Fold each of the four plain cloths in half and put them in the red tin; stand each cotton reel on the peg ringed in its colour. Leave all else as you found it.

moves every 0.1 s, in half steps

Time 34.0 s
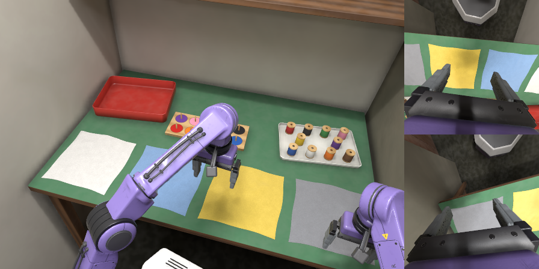C545 R596689338500600500407500536094e596670262 L512673381500600500407500536094e453657336

hold
R500496500 L500498500
R500490500e500490500 L500490500e500490500
R500478500e500478500 L500478500e500478500
R500466500e502466499 L500466500e499464498
R499456498e500456500 L500454500e500456500
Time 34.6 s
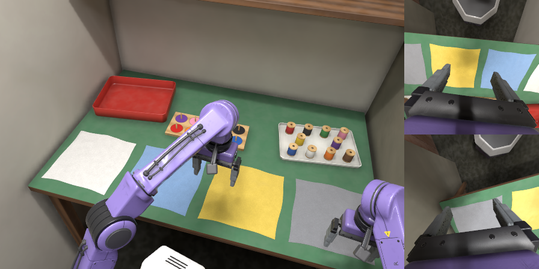C545 R596686338500600500407500536094e596667262 L512669381500600500407500536094e453654336

R500446500e498448501 L500446500e504452502
R500436500e494440502 L500436500e509454506
R500438500e494442502 L500440500e507452503
R497442499e496444501 L500442500e506452501
R500448500e500448500 L500446500e503450501
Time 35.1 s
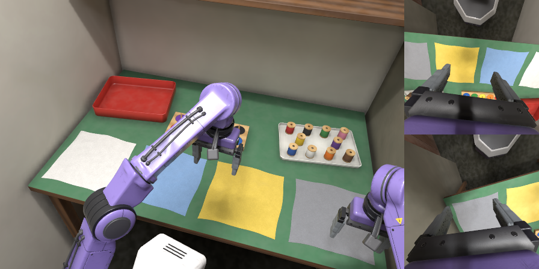C545 R596673338500600500407500536094e595655262 L512657381500600500407500536094e454643336

R500446500e500448500 L500446500e501450502
R500450500e502450499 L500450500e497448499
R500450500e500450500 L498450501e497448499
R500452500e502450499 L498450501e497448499
R500448500e500450500 L500448500e500448500
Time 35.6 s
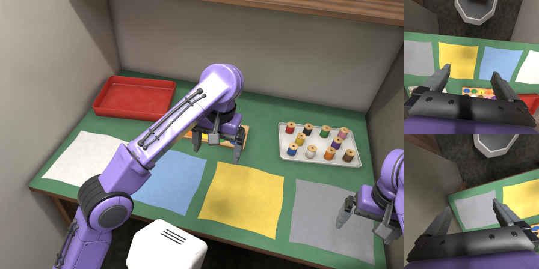C545 R596662338500600500407500536094e595643262 L512645381500600500407500536094e454632337

R500448500e500448500 L500448500e500448500
R500446500e500448500 L500446500e502448499
R500446500e500448500 L500446500e500448500
R498448501e500448500 L500448500e500448500
R500450500e500450500 L500450500e497448499
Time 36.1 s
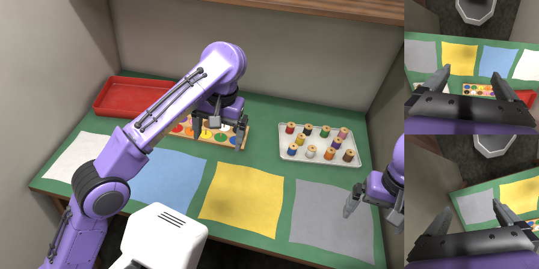C545 R596650338500600500407500536094e595632263 L512633381500600500407500536094e454620337

R500450500e500450500 L500450500e499448498
R499448498e500450500 L500448500e499448498
R499448498e500448500 L499448498e500448500
R500448500e500448500 L499448498e500450500
R500450500e500450500 L498450501e500450500
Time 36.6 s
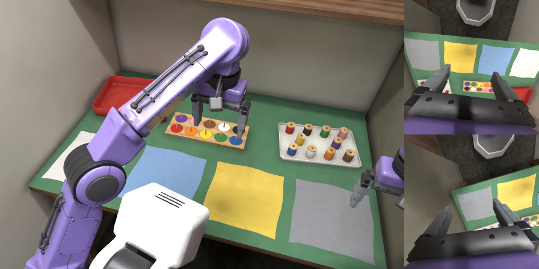C545 R596639338500600500407500536094e595620262 L512622381500600500407500536094e454609336

R498456501e504454499 L500456500e496446498
R500466500e508460497 L500466500e490446495
R500478500e506474498 L500478500e491460497
hold
hold
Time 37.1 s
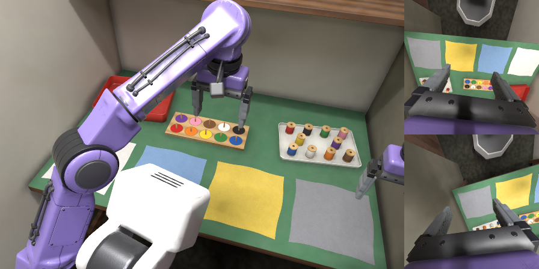C545 R596632338500600500407500536094e596613262 L512615381500600500407500536094e453599336

hold
R495500503500498500500 L499504503500498500500
R488502508500494500497 L499508503500494500497
R481504515500490500500 L502518506500490500500
R474508522500484500496 L502526511500484500494
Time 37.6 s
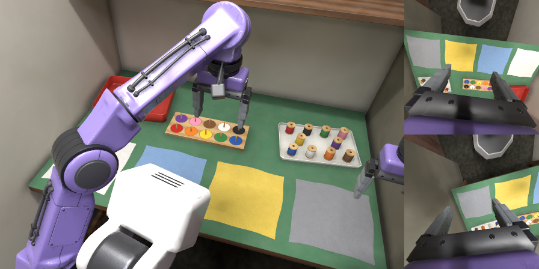C545 R594632339500600500406500533091e596613263 L512617382500600500406500533091e453599336

R466512529500478500500 L504540517500480500500
R458518535500474500495 L505548518500474500496
R450524545500468500500 L507558522500468500500
R445530551500466500496 L506566524500464500495
R446536557501462502500 L508572526502462499500
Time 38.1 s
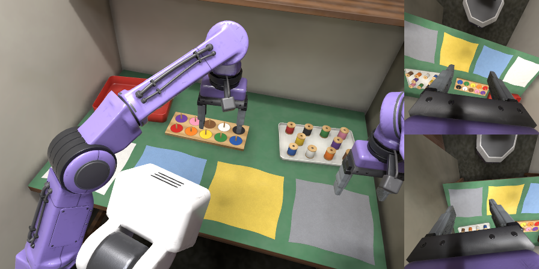C545 R585636347500600500401500513078e596613270 L513628386499600500401499513078e452598335

R447540558501462502495 L508574526502462499495
R452544558501460502500 L509572525502460499500
R453546557500460500495 L509572525500460500495
R459550558500460500500 L506574524500460500500e504508514
R462554558503460501495 L506574524500462500495e500508519
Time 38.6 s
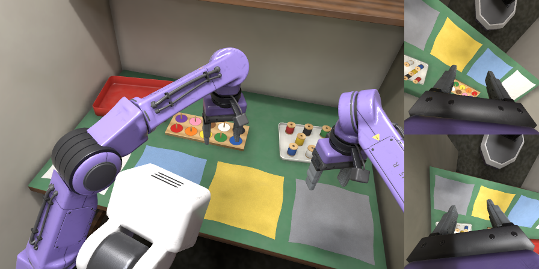C545 R574646360500600499402500482068e594614282 L515645391500600500402499482068e454599335

R466558558501460502500 L506574524500462500500
R470560556501460502495 L508574523502462499495
R475562552500462500500 L507574522502460499500e508514516
R476564551503462501495 L506576520502460499495e506514520
R481568551503460501500 L506574520499460498500
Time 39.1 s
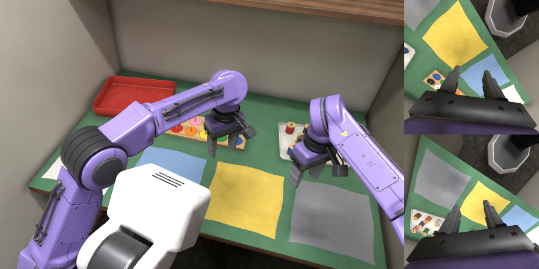C545 R567660372500600499411500454053e592618293 L517661397500600500411500454053e455602340

R482570550503460501495 L506574520500462500495
R487574546500460500500 L506574520500462500500
R491574544500462500496 L507576517500462500496e513520523
R493576540500462500500 L507576517502460499500e509522525
R493578540503462501500 L505576518502460499500e511522524
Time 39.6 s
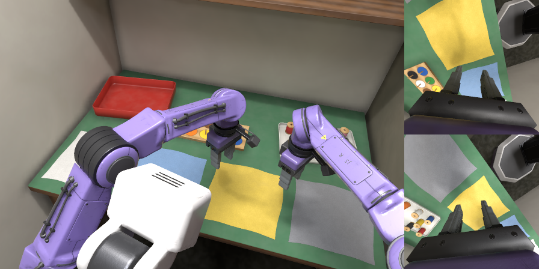C545 R564676382500600499429499430044e591624303 L518678401500600499429499429044e459607344

R494580535503460501500 L504578517502460499500e513526523
R498580533503460501500 L504576514500462500500e514526525
R500582529502460499500 L505578511500462500500e512528526
R500582526500460500500 L503576512500462500500e510528527
R500584522500462500500 L502578511502460499500e513530523
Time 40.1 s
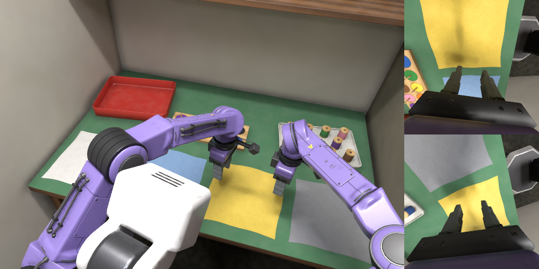C545 R563694389500600500454500411044e590632310 L519696404500600499454499411044e462613350

R499582517500464500500 L502576511502462499500
R500578512502474499500 L502570506502472499500
R503568508502484499500 L502560503
R501556504 L501548502500494500500
R499542503 L500538500
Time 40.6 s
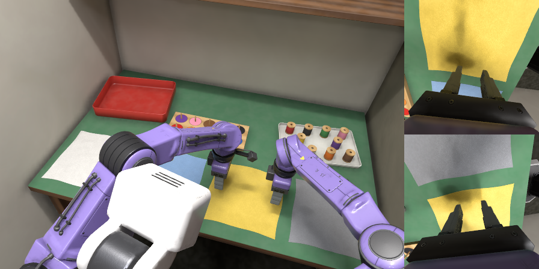C545 R564710392500600500471500404044e590640314 L519711406500600500471500404044e465619353

R498530501 L500526500
R500518500 L500518500
hold
R500502500
hold
R500500500
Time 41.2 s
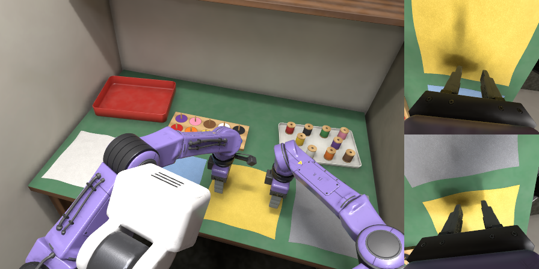C545 R564715392500600500471500404044e590642315 L520715406500600500471500404044e466621354

hold
L500500500
R500504500 L498504501
R499510503 L497512502e492506513
R499522506 L496522505e489512519
R497528507 L497528507e492516520
R497530507 L497530507e498516516
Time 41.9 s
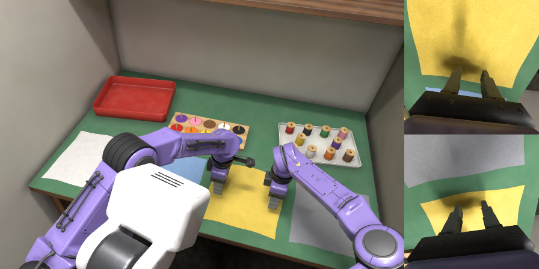C545 R563719393500600500471500404044e590644316 L519719407500600500471500404044e465623356

R498524504501500502500 L496524505
R499516503 L497518502
R498512501 L498510501
hold
R500502500 L500502500
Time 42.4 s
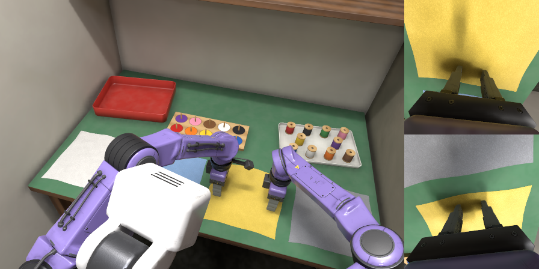C545 R563722394500600500471500404044e590646317 L519722407500600500471500404044e465625358

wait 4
R500502500 L500502500
R500504500 L500506500
L500508500
L500510500
R500502500 L500510500
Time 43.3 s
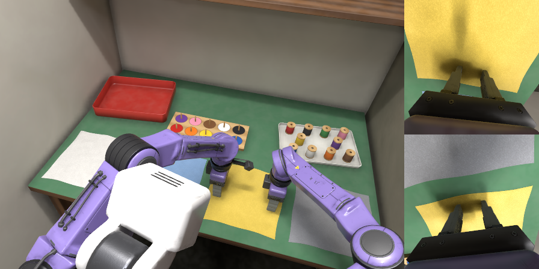C545 R563722394500600500471500404044e590646317 L519723407500600500471500404044e465625358

R498504501 L500508500500502500500
R499506503
hold
R501506502 L498508501500500500500
hold
hold
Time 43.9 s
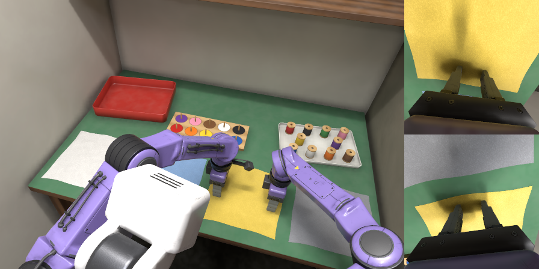C545 R563722394500600500471500404044e590646317 L519723407500600500471500404044e466625358

R501506502500500500496 L500506500500500500496
hold
L501508502
hold
R499506503500500500495 L499508503500500500495
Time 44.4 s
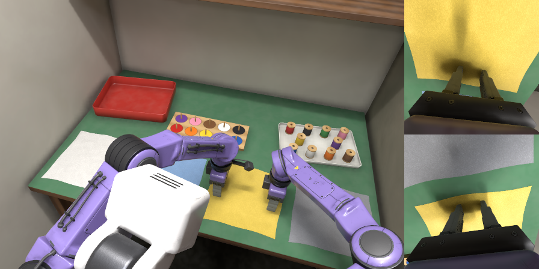C545 R563722393500600500471500404036e589646317 L518723407500600500471500404036e466625358

hold
R499508503500500500495 L499508503500500500495
hold
R501506502500500500496 L499508503500500500495
hold
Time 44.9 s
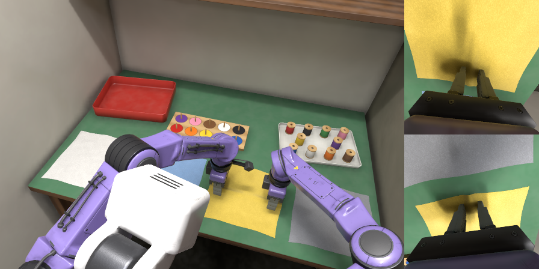C545 R563722393500600500471500404029e589646317 L518723407500600500471500404028e466625358

R502506503500500500495 L499508503500500500495
hold
R502508503501500502495 L499508503500500500495
hold
R501506502500500500495 L501508502500500500495
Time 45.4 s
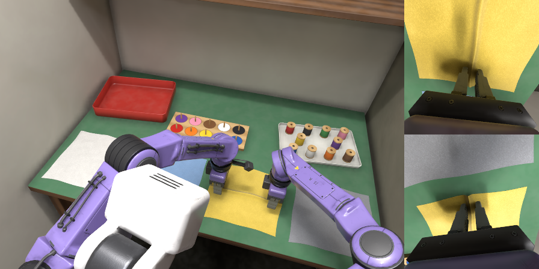C545 R563722393500600500471500404016e590646317 L518723407500600500471500404016e466625358

hold
R501508502500500500496 L501508502500500500495
hold
R502508503498500501496 L499508503500500500497
hold
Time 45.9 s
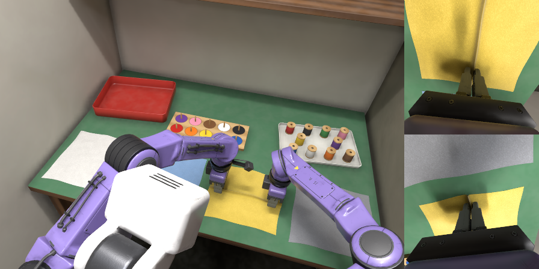C545 R563722393500600500471500404008e590646317 L518723407500600501471501404009e466625358

L499508503500500500497
hold
R501508502500500500497 L501510502
hold
L501508502498500501495
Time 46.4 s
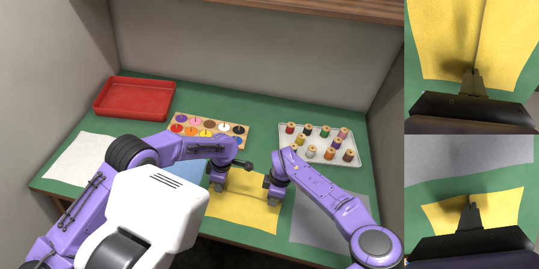C545 R563722394500600500471500404002e589646317 L518723407500600501471501404002e466625358

R501506502
hold
R501508502
hold
hold
hold
hold
hold
hold
R501506502
hold
R501508502
hold
hold
hold
hold
hold
hold
hold
R501506502
hold
R501508502
hold
hold
hold
hold
hold
hold
hold
R501506502
hold
R501508502
hold
hold
hold
hold
hold
hold
hold
hold
R501506502
hold
R501508502
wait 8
R501506502
hold
R501508502
hold
hold
R501504502 L501504502
R501498502 L501500502
R501488502 L501490502
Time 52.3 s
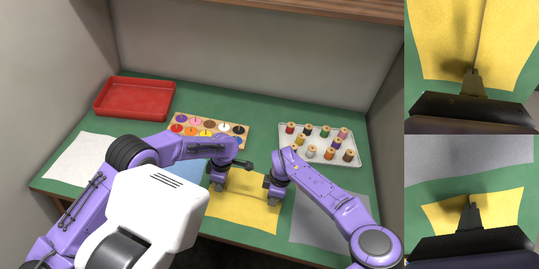C545 R563722394500600500471500404002e589646317 L518723407500600500471500404002e466625358

R500476500 L501478502
R500462500 L500464500
R499454498 L499454498
R500446500 L499444498
R500440500 L500438500
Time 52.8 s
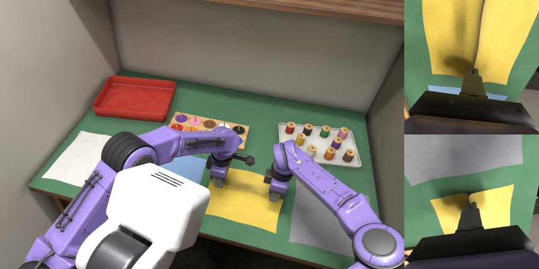C545 R563715394500600500471500404002e589642316 L519715407500600500471500404002e464621356

R500434500 L498434501
R500432500 L500432500
R500432500 L499434498
R500434500500498500500 L500432500
R500434500 L500434500
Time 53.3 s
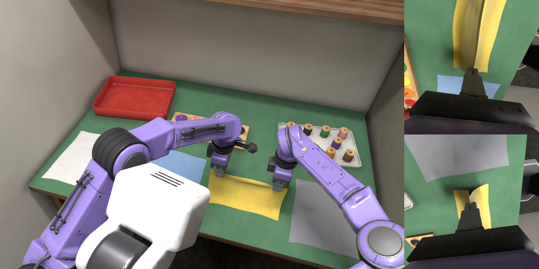C545 R563700394500600500471500404002e588636314 L518700407500600500471500404002e462616353

R500434500 L500432500
R500432500 L500432500
R500434500 L498434501e484486494
R499440498 L498440501
R500448500 L500448500500498500500
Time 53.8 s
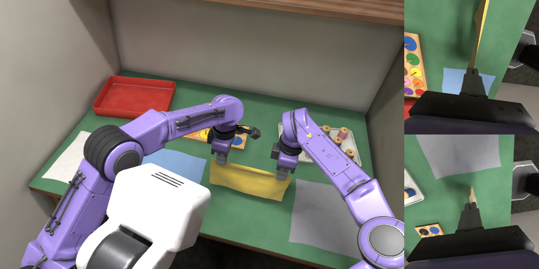C545 R563685394500600500472500404002e586630313 L518685407500600500471500404002e459612351

R500458500 L500458500
R502466499 L500466500
R502476499 L499478498
R500484500 L500486500
hold
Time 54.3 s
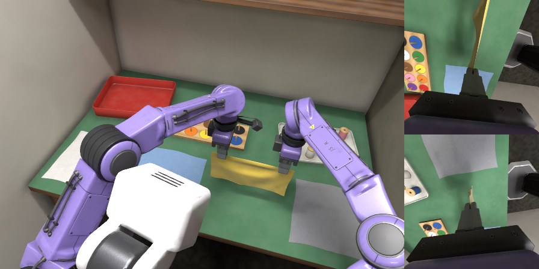C545 R563678394500600500472500404002e584627312 L519678407500600500472500404002e458611350

L498496501
hold
hold
hold
hold
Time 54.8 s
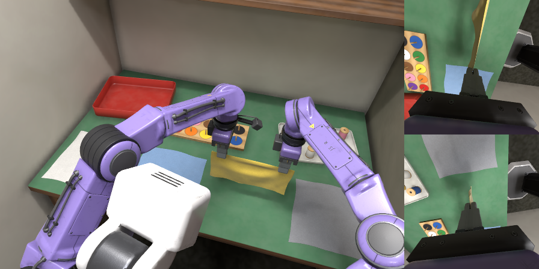C545 R563678394500600500472500404002e584626313 L518678407500600500472500404002e458610350

hold
hold
hold
L500500500 B500500501
B502500507
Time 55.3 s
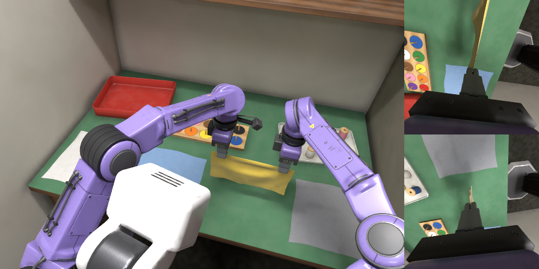C545 R563678394500600500472500404002e584626313 L518678407500600500472500404002e458611350

B505500520
B508500535
R496500505 L495502503 B511501549
B514501561
R495500503 L494500502 B517501570
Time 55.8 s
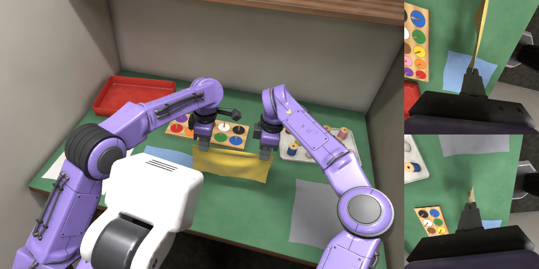C545 R547677408499600500485500401002e578626330 L501678415500600500484500401002e449610351

B518501575
B519501578
B519501579
B518501576
B516501571
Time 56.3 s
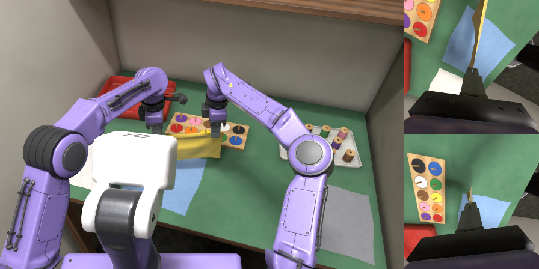C545 R510678431500600500512500401002e560627364 L463678426500600500511500401002e431610349

B514501561
B512501550
R503498498 B509501536
B506500522
L504498499 B504500507
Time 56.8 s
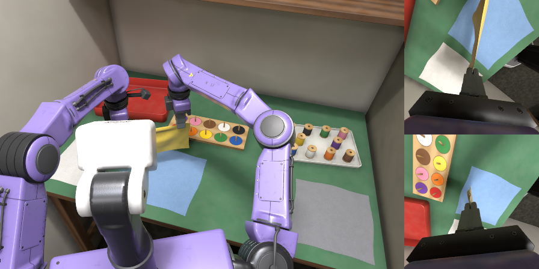C545 R485678440500600500527500404002e546626382 L439678427500600500527500404002e420610346

R506498498 L506498498 B509500499
R506500498 B520500495
B533500493
B544500491
B554500489
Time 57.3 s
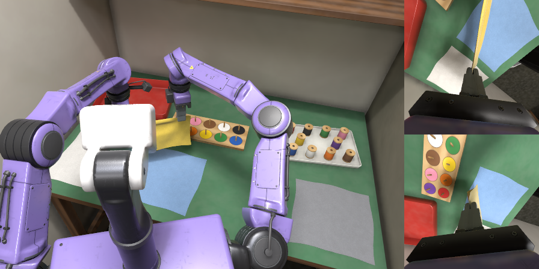C545 R485677451500600500526500403002e545626392 L440677438500600500526500403002e419610358

B562499488
B567499486
B569499487
B569499488
B567499488
